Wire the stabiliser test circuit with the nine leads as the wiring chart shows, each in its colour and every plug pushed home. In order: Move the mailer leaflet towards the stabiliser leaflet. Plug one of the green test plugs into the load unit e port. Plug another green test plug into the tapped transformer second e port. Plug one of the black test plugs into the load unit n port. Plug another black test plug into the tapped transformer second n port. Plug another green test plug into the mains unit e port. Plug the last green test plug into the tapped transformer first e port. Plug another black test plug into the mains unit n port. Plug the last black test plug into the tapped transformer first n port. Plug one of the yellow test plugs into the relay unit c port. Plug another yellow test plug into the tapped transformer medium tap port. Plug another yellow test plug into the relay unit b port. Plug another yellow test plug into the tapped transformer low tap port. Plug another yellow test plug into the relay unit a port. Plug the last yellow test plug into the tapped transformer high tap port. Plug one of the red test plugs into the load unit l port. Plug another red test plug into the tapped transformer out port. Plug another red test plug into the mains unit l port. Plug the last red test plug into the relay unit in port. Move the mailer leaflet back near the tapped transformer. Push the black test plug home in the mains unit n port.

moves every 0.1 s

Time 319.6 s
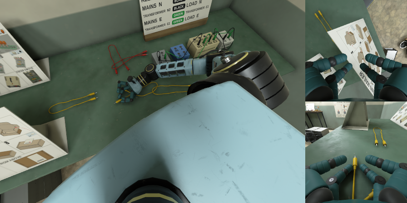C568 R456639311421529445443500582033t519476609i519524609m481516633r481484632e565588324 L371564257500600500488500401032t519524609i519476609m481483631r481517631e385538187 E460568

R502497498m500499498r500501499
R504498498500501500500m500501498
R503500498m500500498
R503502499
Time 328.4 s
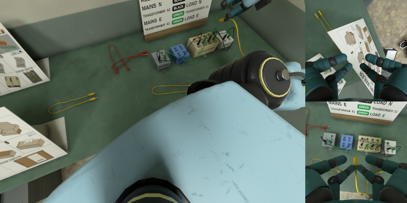C567 R568569369479590539584496554033t519476609i519524609m481509630r481491629e609556286 L371564257500600500488500401032t519524609i519476609m481483631r481517631e385538188 E460568

R450552527471468475500
R453552532474468472500
R456555535478469470500
R460556534482471471500
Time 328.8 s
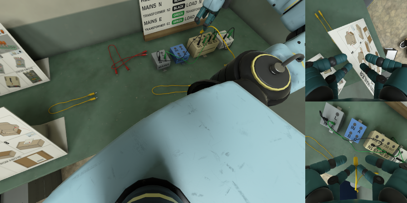C568 R554586378499600506559496581033t519476609i519524609m481509630r481491629e599545314 L371564257500600500488500401032t519524609i519476609m481483631r481517631e385538187 E460568

R471542524488479478500
R484524513
R494509504
hold
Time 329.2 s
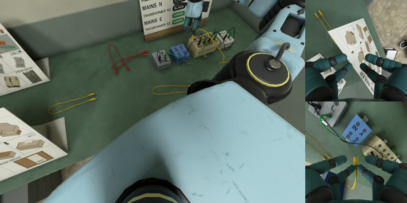C568 R547597383518598496543496590033t519476609i519524609m481509630r481491629e587544326 L371564256500600500488500401032t519524609i519476609m481483631r481517631e385538186 E460568

R501500499501499500500
hold
hold
hold
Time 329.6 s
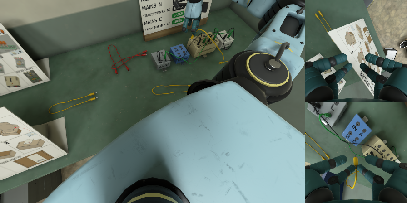C568 R547597384518598497542495591033t519476609i519524609m481509630r481491629e587545327 L371564256500600500488500401032t519524609i519476609m481483631r481517631e385538187 E460568

R492524507498494493500
R485548513496488487500
R483561514495488486500e459509529
R487558511497491490500
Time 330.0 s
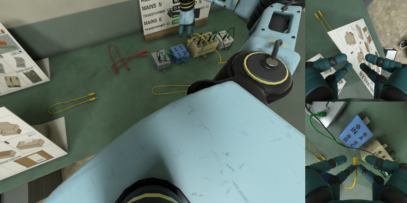C568 R544608387528596495533495594033t519476609i519524609m481509630r481491629e579546333 L371564257500600500488500401032t519524609i519476609m481483631r481517631e385538187 E460568

R493540505499495495500
hold
hold
R501502498501499500500
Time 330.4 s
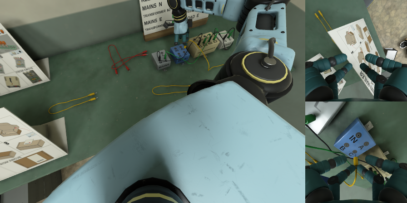C568 R542618388533594495529495595033t519476609i519524609m481509630r481491629e575548335 L371564256500600500488500401032t519524609i519476609m481483631r481517631e385538187 E460568

hold
hold
hold
R500499499
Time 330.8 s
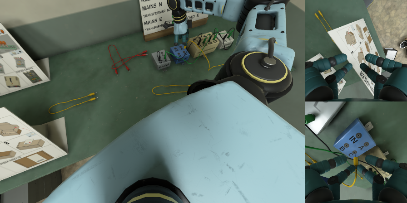C568 R542619388533594496529494596033t519476609i519524609m481509630r481491629e575548335 L371564256500600500488500401032t519524609i519476609m481483631r481517631e385538187 E460568

hold
hold
hold
hold
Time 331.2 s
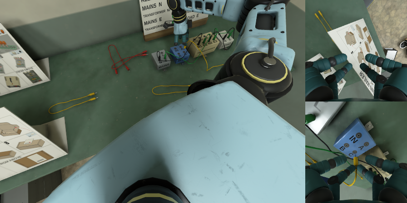C568 R542619388533594496529494596033t519476609i519524609m481509630r481491629e574548335 L371564256500600500488500401032t519524609i519476609m481483631r481517631e385538187 E460568

hold
hold
R501505498499500496500
R501510498497501493500
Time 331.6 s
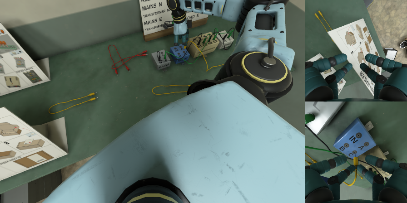C568 R542619388534594495529494596033t519476609i519524609m481509630r481491629e574548336 L371564256500600500488500401032t519524609i519476609m481483631r481517631e385538187 E460568

R500512498497501493500
R500511499
R500510499
R501509499
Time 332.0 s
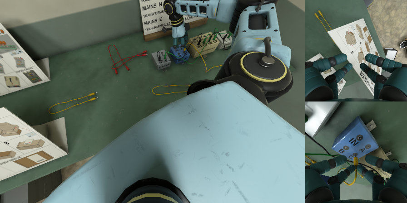C568 R543623388539592493529495596033t519476609i519524609m481509630r481491629e570550337 L371564256500600500488500401032t519524609i519476609m481483631r481517631e385538187 E460568

hold
R500503499
hold
hold
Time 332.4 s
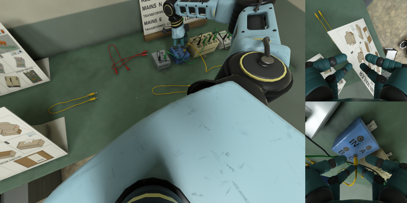C568 R542624388539592493529495596033t519476609i519524609m481509630r481491629e570550338 L371564256500600500488500401032t519524609i519476609m481483631r481517631e385538187 E460568

hold
hold
R501504499
R501508499
R501511499
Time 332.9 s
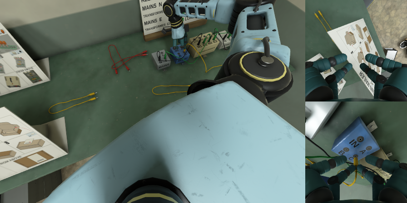C568 R542625388539592493529495596033t519476609i519524609m481509630r481491629e569550338 L371564256500600500488500401032t519524609i519476609m481483631r481517631e385538187 E460568

R501512499
R502511499
R502512499
R503513499
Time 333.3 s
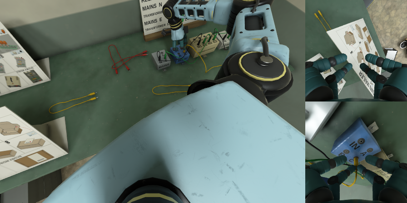C567 R543627389540591493529495596033t519476609i519524609m481509630r481492629e569551339 L371564257501600500488500401032t519524609i519476609m481483631r481517631e385538188 E460568

R503512499
R503511499
R503512499
R503511500
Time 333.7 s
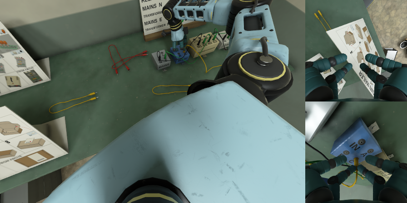C567 R543628389540591493529494596033t519476609i519524609m481510630r481492628e568552339 L371564257501600500488500401032t519524609i519476609m481483631r481517631e385538188 E460568

R503511501
R503511502
R502511502
R501511501
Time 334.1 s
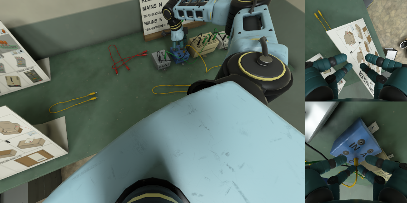C567 R543628389541591493529494595033t519476609i519524609m481510629r481492628e568552340 L371564257501600500488500401032t519524609i519476609m481483631r481517631e385538189 E460568

R500510501
R501506500
R501503500
R502502500
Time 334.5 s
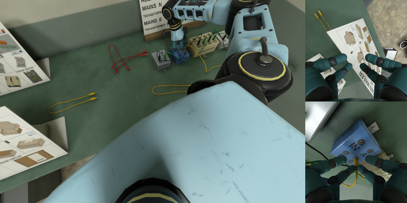C567 R542627389541591493529494596033t519476609i519524609m481510630r481492628e568552339 L371564257501600500488500401032t519524609i519476609m481483631r481517631e385538188 E460568

hold
hold
hold
Rm500509499r500492499
Rm500507498r500493498
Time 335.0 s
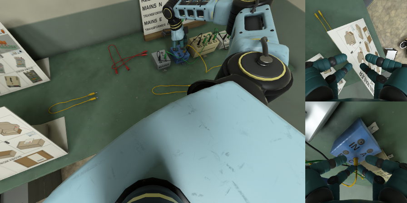C567 R543627389540591493529495596033t519476609i519524609m481510630r481491628e569551338 L371564257500600500488500401032t519524609i519476609m481483631r481517631e385538188 E460568

Rm500507498r500493498
Rm500509499r500492499
Rm500503501r500495502
Rm500501502r500498503
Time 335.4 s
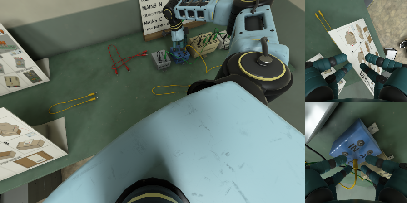C568 R543628388539592493529495596033t519476609i519524609m481518628r481483627e569551337 L371564256500600500488500401032t519524609i519476609m481483631r481517631e385538187 E460568

Rm500498503r500502503
Rr500502503
hold
hold
